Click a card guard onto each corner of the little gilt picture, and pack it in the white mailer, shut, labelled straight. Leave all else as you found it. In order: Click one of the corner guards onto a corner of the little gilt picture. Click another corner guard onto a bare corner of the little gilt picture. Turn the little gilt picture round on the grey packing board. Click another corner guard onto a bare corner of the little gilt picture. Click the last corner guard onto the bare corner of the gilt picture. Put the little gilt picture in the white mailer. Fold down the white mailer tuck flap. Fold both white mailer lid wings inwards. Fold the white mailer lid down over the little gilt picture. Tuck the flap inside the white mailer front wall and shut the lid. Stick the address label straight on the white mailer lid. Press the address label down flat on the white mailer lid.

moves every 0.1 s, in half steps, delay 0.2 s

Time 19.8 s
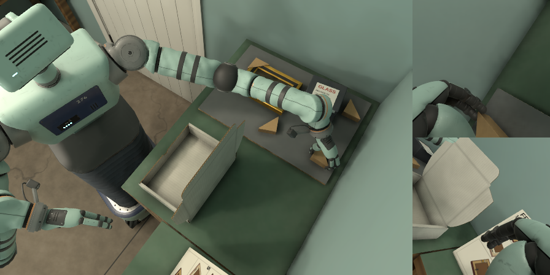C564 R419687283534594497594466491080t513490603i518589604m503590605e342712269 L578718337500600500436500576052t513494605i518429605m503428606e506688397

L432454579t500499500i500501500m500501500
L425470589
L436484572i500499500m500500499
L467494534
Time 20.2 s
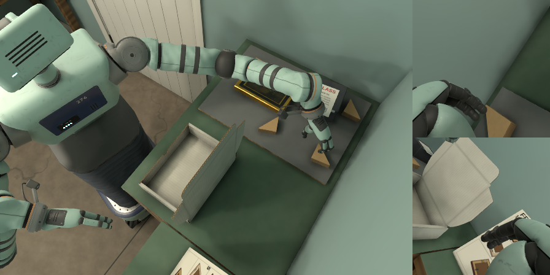C564 R419687284534594497593466491080t513490603i518589604m503590605e342712269 L567707350501600500435501576051t513493605i518430605m503429606e505692421

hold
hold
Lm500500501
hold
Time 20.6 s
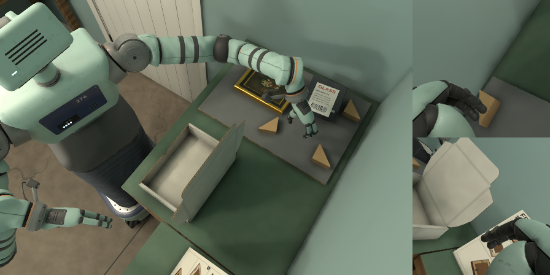C564 R419687283534594497593466491080t513490603i518589604m503590605e342712269 L561706357501600500435500576051t513493605i518429605m503429605e504692427

Lt500502500i500498500m500498501
L512502484500498500500t500508500i500492500m500492500
L533512460500494500500t500511500i500489500m500489500
L550520437500492500500
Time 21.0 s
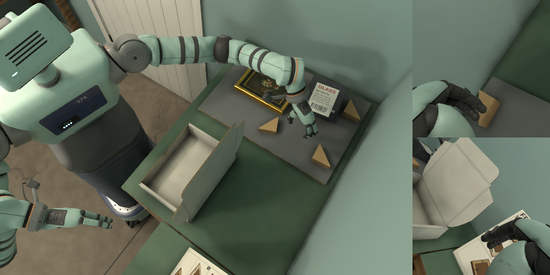C564 R419687284534594497593466491080t513490603i518589604m503590605e342712269 L562706357500600500435500576053t513493605i518428605m503428606e504692425

L564526423499490499500
L558522428500490497500
L544516446500492497500
L526508467
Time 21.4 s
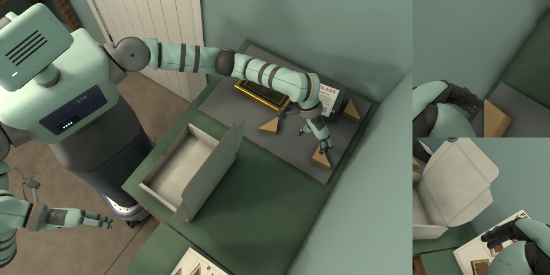C564 R419687283534594497594466491080t513490603i518589604m503590605e342712269 L574712342499600500430499571073t513504605i518418605m503418606e506690403

hold
hold
hold
L497512500i500501500
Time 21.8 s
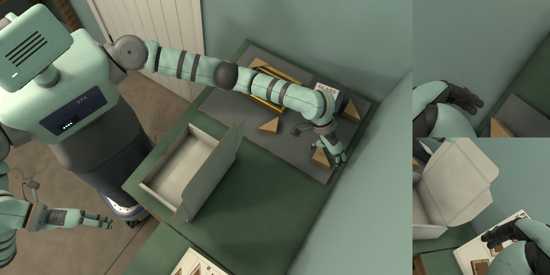C564 R419687283534594497593466491080t513490603i518589604m503590605e342712269 L579714337500600500428500570073t513504605i518418605m503418606e506687396

L497530497501498499500t500495500i500506500m500506500
L497532497t500490500i500511500m500511500
L497524500t500490500i500504500
L496514501t500497500i500504500m500505500
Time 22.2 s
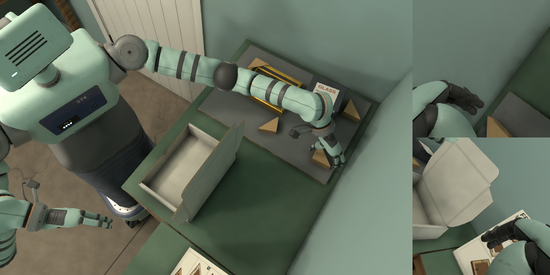C564 R419687283534594497593466491080t513490603i518589604m503590605e342712269 L579719336500600500428500569067t513501605i518422606m503421606e505690396

L496506501t500498500i500503500m500502500
L496502501t500502500i500499500
Lt500499500i500499500
Lt500501500i500501500
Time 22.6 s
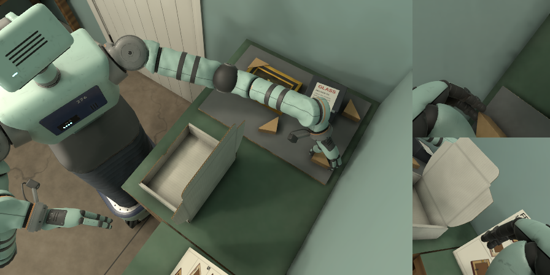C564 R419687284534594497593466491080t513490603i518589604m503590605e342712269 L580723336500600500428500569054t513495605i518428606m503428606e505691396

Lt500498500
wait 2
Lt500502500
Lt499500500i500501500m500501500
hold
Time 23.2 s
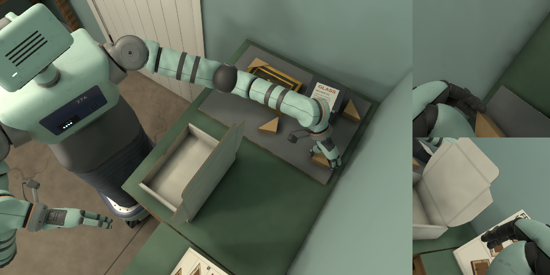C564 R419687284534594497593466491080t513490603i518589604m503590605e342712269 L579723336500600500428500569053t513494605i518428606m503428606e505691396

L496490501
L496466501
L493442507
L471434533
